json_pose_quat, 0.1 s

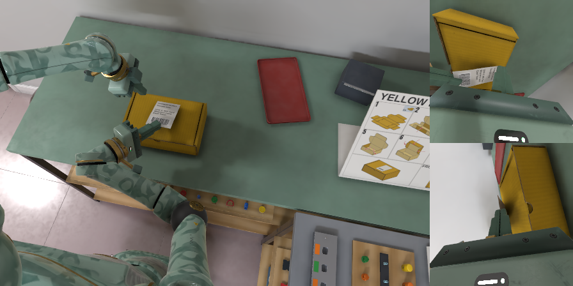R 526 -29 119, 79 -55 -27, -32 1 -95, 0. L 623 39 139, 17 -26 -95, 99 7 16, 0. Base. Camera 167 -275 903, 40 8 -92, 19 -98 0
{"right": {"position": [0.526, -0.029, 0.119], "rotation": [0.234, -0.430, 0.670, -0.558], "gripper": 0.000}, "left": {"position": [0.623, 0.039, 0.139], "rotation": [0.152, 0.682, 0.714, -0.035], "gripper": 0.000}, "base": [0.000, 0.000, 0.000]}

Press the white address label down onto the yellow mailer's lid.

{"right": {"position": [0.525, -0.029, 0.101], "rotation": [0.233, -0.430, 0.671, -0.557]}, "left": {"position": [0.627, -0.004, 0.132], "rotation": [0.154, 0.685, 0.711, -0.035]}}
